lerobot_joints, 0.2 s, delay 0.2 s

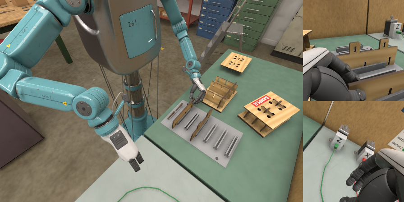R joints 15 68 -27 108 43 -55 53, 450 -396 1116, 3 14 -99, 97 -26 0, 23, tips 15 28 124, 21 65 126, 4 66 125. L joints 13 29 -49 79 67 -9 14, 419 84 942, 5 -69 -72, -99 5 -12, 0, tips 17 -38 124, 22 -53 125, 4 -52 125. Torso joints 553. Base. Camera 622 -494 1587, -45 49 -74, 75 66 -2
{"right_j1.pos": 15.2, "right_j2.pos": 67.6, "right_j3.pos": -27.4, "right_j4.pos": 108.4, "right_j5.pos": 42.9, "right_j6.pos": -55.3, "right_j7.pos": 52.9, "right_grip.pos": 23, "right_thumb_x.pos": 14.8, "right_thumb_y.pos": 28.0, "right_thumb_z.pos": 124.5, "right_index_x.pos": 20.9, "right_index_y.pos": 65.3, "right_index_z.pos": 125.7, "right_middle_x.pos": 3.8, "right_middle_y.pos": 65.8, "right_middle_z.pos": 125.0, "left_j1.pos": 12.6, "left_j2.pos": 29.3, "left_j3.pos": -48.8, "left_j4.pos": 78.6, "left_j5.pos": 66.5, "left_j6.pos": -8.9, "left_j7.pos": 13.7, "left_grip.pos": 0, "left_thumb_x.pos": 16.6, "left_thumb_y.pos": -37.5, "left_thumb_z.pos": 124.3, "left_index_x.pos": 22.1, "left_index_y.pos": -53.4, "left_index_z.pos": 125.4, "left_middle_x.pos": 4.4, "left_middle_y.pos": -52.2, "left_middle_z.pos": 125.0, "t1.pos": 552.9, "forward.pos": 0.0, "left.pos": 0.0, "turn_left.pos": 0.0}

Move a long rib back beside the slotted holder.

{"right_j1.pos": 15.1, "right_j2.pos": 67.7, "right_j3.pos": -27.4, "right_j4.pos": 108.4, "right_j5.pos": 42.9, "right_j6.pos": -55.3, "right_j7.pos": 53.0, "right_grip.pos": 24, "right_thumb_x.pos": 14.7, "right_thumb_y.pos": 27.8, "right_thumb_z.pos": 124.5, "right_index_x.pos": 20.9, "right_index_y.pos": 64.7, "right_index_z.pos": 125.7, "right_middle_x.pos": 3.7, "right_middle_y.pos": 65.8, "right_middle_z.pos": 125.0, "left_j1.pos": 14.7, "left_j2.pos": 30.3, "left_j3.pos": -53.0, "left_j4.pos": 76.9, "left_j5.pos": 70.9, "left_j6.pos": -6.1, "left_j7.pos": 12.0, "left_grip.pos": 0, "left_thumb_x.pos": 16.7, "left_thumb_y.pos": -55.6, "left_thumb_z.pos": 117.3, "left_index_x.pos": 20.4, "left_index_y.pos": -41.7, "left_index_z.pos": 120.5, "left_middle_x.pos": 4.3, "left_middle_y.pos": -44.6, "left_middle_z.pos": 120.9, "t1.pos": 552.9, "forward.pos": 0.0, "left.pos": 0.1, "turn_left.pos": 0.0}
